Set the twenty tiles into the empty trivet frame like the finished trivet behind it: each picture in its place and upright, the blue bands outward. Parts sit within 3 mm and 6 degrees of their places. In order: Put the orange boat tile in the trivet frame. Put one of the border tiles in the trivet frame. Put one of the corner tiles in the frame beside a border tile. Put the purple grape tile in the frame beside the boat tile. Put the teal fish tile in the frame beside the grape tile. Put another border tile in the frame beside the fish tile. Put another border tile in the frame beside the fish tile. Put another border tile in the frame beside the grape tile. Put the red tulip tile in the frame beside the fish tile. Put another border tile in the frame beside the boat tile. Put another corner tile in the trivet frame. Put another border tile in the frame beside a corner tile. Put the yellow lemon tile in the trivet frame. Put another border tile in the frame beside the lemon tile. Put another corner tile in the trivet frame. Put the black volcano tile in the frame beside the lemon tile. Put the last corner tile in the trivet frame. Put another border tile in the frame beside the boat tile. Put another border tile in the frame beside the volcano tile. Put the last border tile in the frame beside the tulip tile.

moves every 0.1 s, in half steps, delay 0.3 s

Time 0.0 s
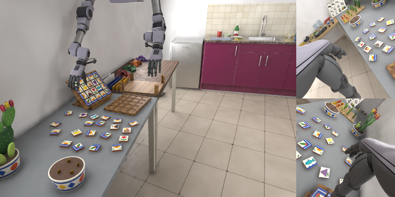C524 R384615568499600500471500404096t515488623i526605624m505606625r484606622l460602603e385507646 L502590557500600500528500596096t515512623i526395624m505394625r484394622l460398603e518536660

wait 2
Rr501490501l500498501
Rr504458494l505476507
Rr505436467l511447495
Rr504447447l512439468
Rr501475456l508459453
Rr500495477l502487464
Rr500499493l499501484
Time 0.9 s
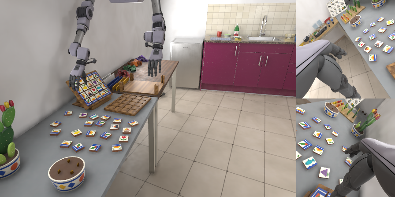C524 R384615568499600500471500404096t515488623i526605624m505606625r487565615l466577610e385507646 L502590557500600500528500596096t515512623i526395624m505394625r484394622l460398603e518536660

Rr500500495l500501494
Rr500501496l500500496 B501502500
B503507499
B506515498
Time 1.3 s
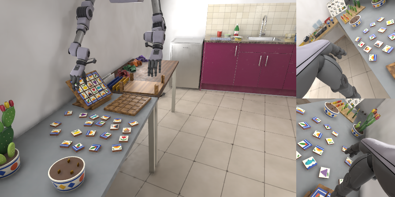C524 R384615568499600500471500404096t515488623i526605624m505606625r489539570l473537564e385507646 L502590557500600500528500596096t515512623i526395624m505394625r484394622l460398603e518536660

B509523496
B513530495
B515536495
B518542494
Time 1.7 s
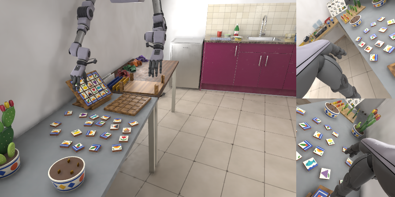C524 R386615566499600500471500404096t515488623i526605624m505606625r489540566l473537560e387507644 L504590555500600500529500596096t515512623i526395624m505394625r484394622l460398603e520536658

B521548493
B523552492
B524557491
B525560491
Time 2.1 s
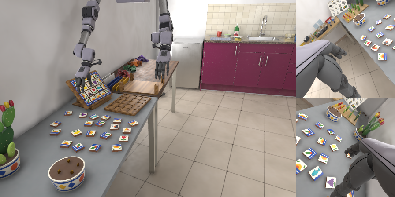C524 R397615557499600500469500405096t515488623i526605624m505606625r489540566l473537560e399507635 L515590543500600500530500595096t515512623i526395624m505394625r484394622l460398603e532536646

B526561491
B527562490
B527563490
B527564491
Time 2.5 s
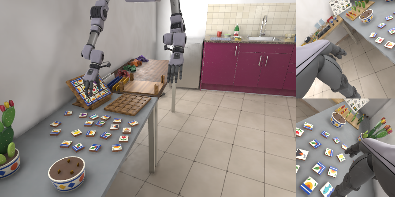C524 R414615541499600500467500406096t515488623i526605624m505606625r489540566l473537560e418507619 L531590524500600500533500595096t515512623i526395624m505394625r484394622l460398603e551536627

B527565491
B527563490
B525558491
B524556491
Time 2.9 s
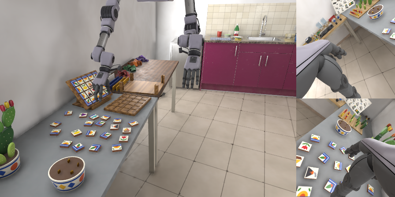C524 R432615523499600500464500407096t515488623i526605624m505606625r489540566l473537560e438507601 L549590503500600500535500594096t515512623i526395624m505394625r484394622l460398603e572536605

B522552492
B521548493
B518542494
B515535495
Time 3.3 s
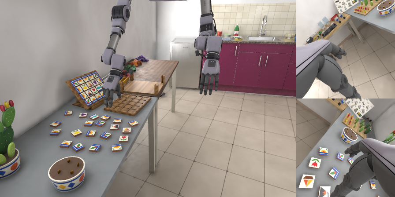C524 R449615505499600500461500408096t515488623i526605624m505606625r489540566l473537560e457507583 L565590482500600500538500593096t515512623i526395624m505394625r484394622l460398603e591536583

B512529495
B509522496
B506514498
B503507499
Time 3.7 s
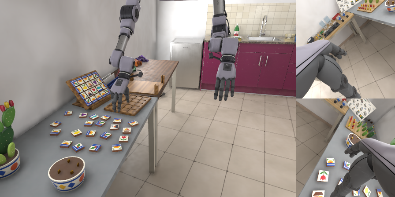C524 R461615492499600500460500409096t515488623i526605624m505606625r489540566l473537560e471507570 L577590466500600500540500592096t515512623i526395624m505394625r484394622l460398603e605536567

hold
hold
hold
hold
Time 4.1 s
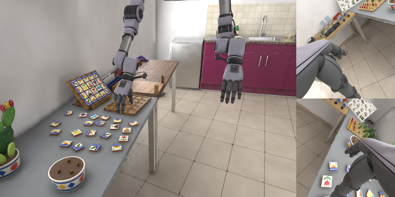C524 R465615487499600500459500409096t515488623i526605624m505606625r489540566l473537560e476507565 L581590461500600500541500591096t515512623i526395624m505394625r484394622l460398603e610536561

hold
hold
R498500498498500502500
R498498494496500502500
R496496490492498504500
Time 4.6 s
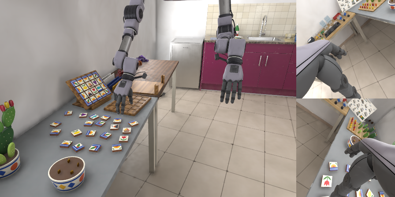C524 R465615487499600500459500409096t515488623i526605624m505606625r489540566l473537560e476507565 L581590461500600500541500591096t515512623i526395624m505394625r484394622l460398603e609536561

R494494484488498506500
R494492482486498508500
R496488478484496508500
R496482472480496508500e508506502
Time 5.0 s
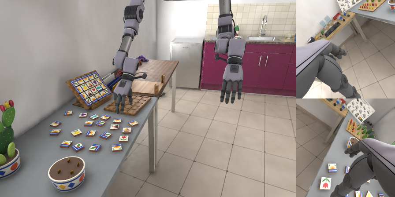C524 R464615486497600497459496409096t515488623i526605624m505606625r489540566l473537560e476508565 L581590461500600500541500591096t515512623i526395624m505394625r484394622l460398603e610536561

R498482470478494508500e508508504
R502478468476490506500e510512506
R506478470474486504500e510514510
R510474470474484504500e512514510
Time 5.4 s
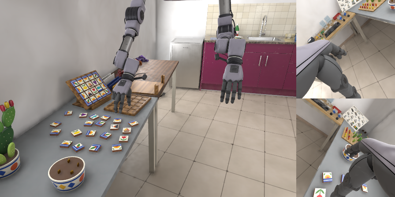C524 R463612480492598484462482409096t515488623i526605624m505606625r489540566l473537560e477509566 L581590461500600500541500591096t515512623i526395624m505394625r484394622l460398603e609536561

R514474472476482502500e512514510
R518472474478478500500e514514510
R520476482482476498500e514514510
R522478486488474496500e514514512
